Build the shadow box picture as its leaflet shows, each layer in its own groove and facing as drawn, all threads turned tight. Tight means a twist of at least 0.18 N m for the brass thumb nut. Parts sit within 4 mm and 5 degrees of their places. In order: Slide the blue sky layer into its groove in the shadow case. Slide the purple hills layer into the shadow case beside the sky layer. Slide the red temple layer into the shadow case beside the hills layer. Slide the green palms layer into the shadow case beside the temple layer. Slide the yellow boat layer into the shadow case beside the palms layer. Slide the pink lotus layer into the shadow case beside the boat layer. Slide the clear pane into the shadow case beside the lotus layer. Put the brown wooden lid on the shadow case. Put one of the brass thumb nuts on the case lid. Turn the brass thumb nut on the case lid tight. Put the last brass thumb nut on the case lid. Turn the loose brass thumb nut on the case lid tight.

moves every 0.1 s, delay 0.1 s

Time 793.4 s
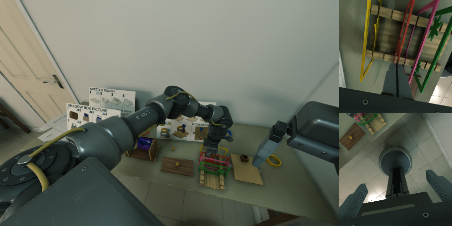C541 R550558269500600500581500442110e601484229 L555669351500600500474500403001e501572346 E536540

L500467500
L500457499e496468506
L500449500e497456504
L500446500e498450501
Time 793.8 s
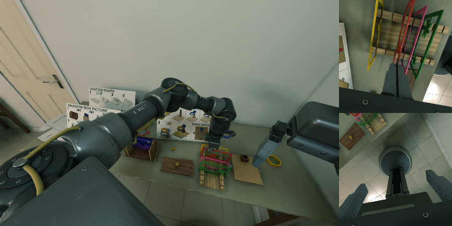C541 R550558269500600500581500442110e602484229 L556656351501600500474500403001e499563348 E536540

L499455499e499458498
L499468499
L500484500
hold
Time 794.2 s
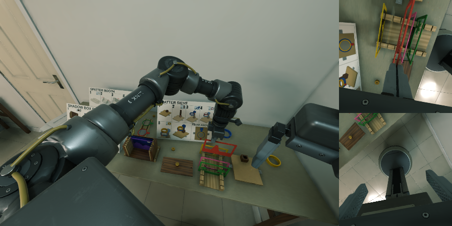C541 R550558269500600500581500442110e602484230 L555637351500600500474500403001e498546349 E536540

hold
hold
L490497502500510500500
L478493504500520500500
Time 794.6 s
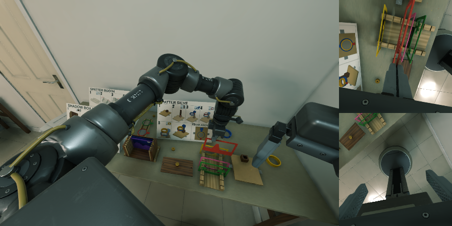C541 R550558269500600500581500442110e601484229 L556636351500600500474500403001e498545348 E536540

L464493508500532500500
L454495510500542500500
L450496511500546500500e457482515
L450497511500547500500e457482512
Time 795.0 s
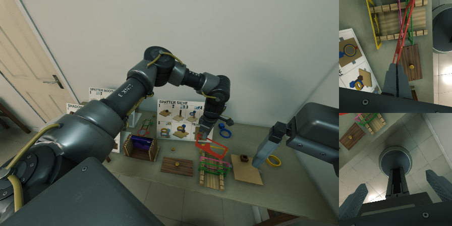C541 R550558269500600500581500442110e601484229 L542633354500600500435500424001e485540354 E536540

L451497510500547500500e456485510
L451497509500547500500e455487508
L450497510500547501500
L449497510500547501500e451499506
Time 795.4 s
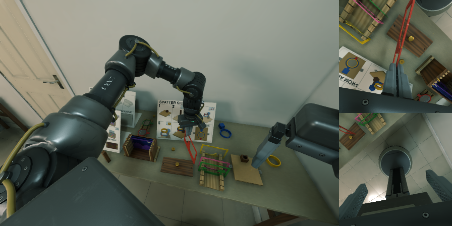C541 R550559269500600500581500442110e602484229 L523633358500600500403501476001e466533359 E536540

L450497511500547500500e447505505
L450498511500548500500e448507502
L451498511500547501500e451505499
L451498510500547501500e452501495
